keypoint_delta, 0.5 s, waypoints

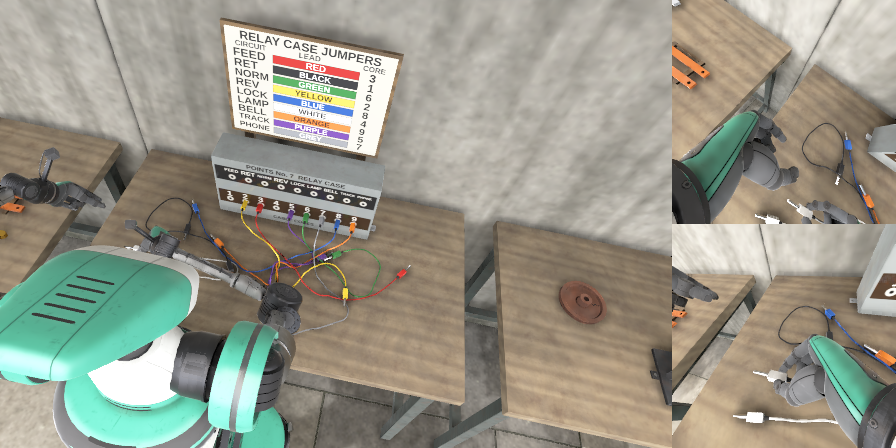R -462 1128 695, -66 75 -5, 15 20 97, 2, tips 15 35 123, 16 59 124, 6 45 63, -10 42 56, -22 42 51. L -582 1031 785, 73 68 9, 53 -48 -70, 27, tips 15 -17 125, 15 -76 125, 7 -43 74, -10 -40 66, -21 -39 59. Base. Camera 2055, 8 80 59, 99 -11 0

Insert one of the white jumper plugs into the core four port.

R571480511480479512486486498t501517494i502484494m500500500r499500500l501499501 L500500500502498497497502503t500500500i499500501m500500500r500500500l501500499 B500500500
